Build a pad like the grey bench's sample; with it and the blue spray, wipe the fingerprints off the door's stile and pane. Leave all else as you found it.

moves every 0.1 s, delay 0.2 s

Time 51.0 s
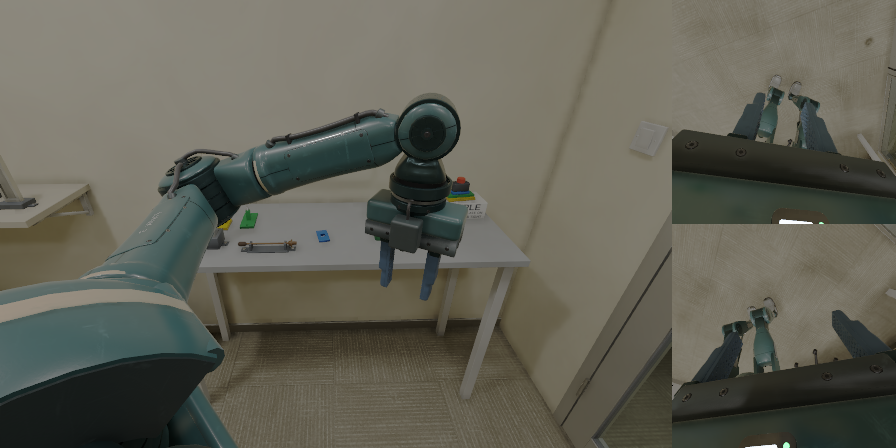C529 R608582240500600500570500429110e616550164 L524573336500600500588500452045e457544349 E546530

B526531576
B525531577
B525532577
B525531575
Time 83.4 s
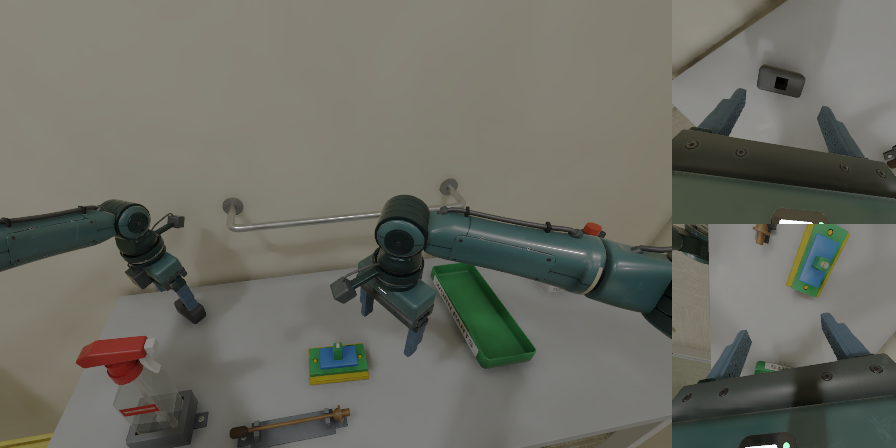C537 R521613330500600501441499580085e591560302 L416633365508599510584499446088e391551291 E500537

R522483492499531500500
R523483492499532500500
R523483493500532500500
R522484493500531500500
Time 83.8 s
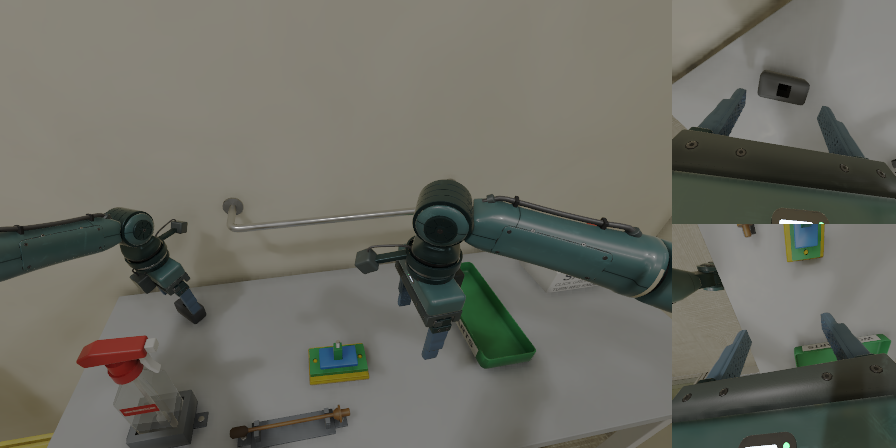C537 R531605326500600501484499599085e600559297 L416635365508599512584500445088e392552292 E500537

R522483492500531500500
R522483492500531500500e518490486
R523484493500532500500e517488486
R522484493499532500500
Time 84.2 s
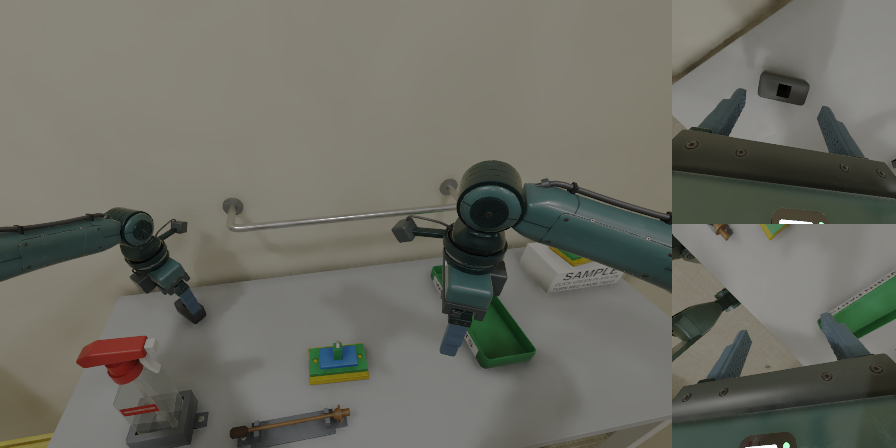C537 R541598323500600501531499595085e608556291 L416635365508599512584500445088e392552292 E500537

R522483492499531500500
R522483492500531500500
R523483492500531500500
R523483493500531500500
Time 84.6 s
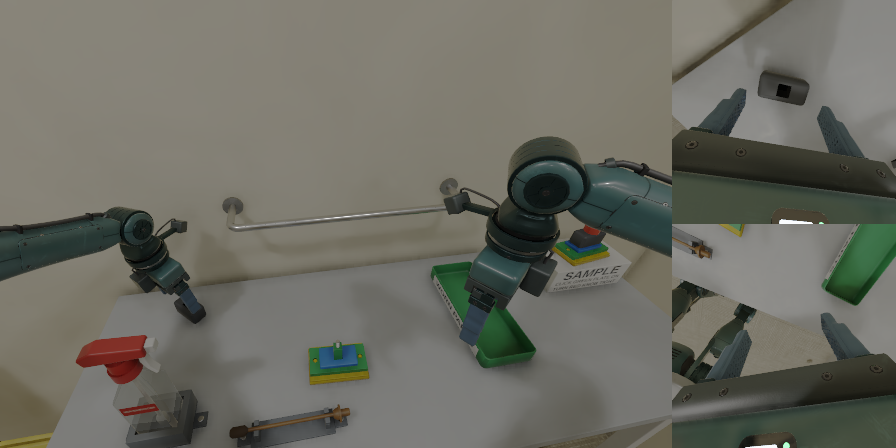C537 R551590320500600500572500570085e615552285 L416635365508599512584500445088e392552292 E500537

R522484493500531500500
R522484492499532500500
R521484493499529500500
R513490496500518500500
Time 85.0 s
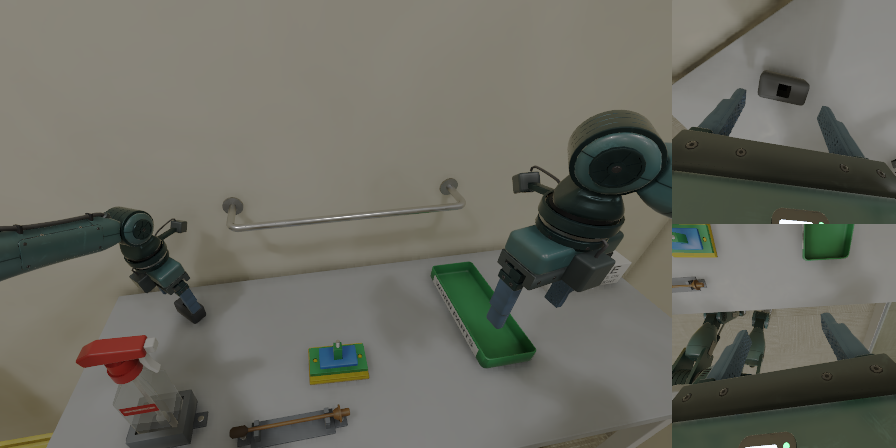C537 R561583317500600501596500529085e622548277 L416635365508599512584500445088e392552292 E500537

hold
hold
hold
hold
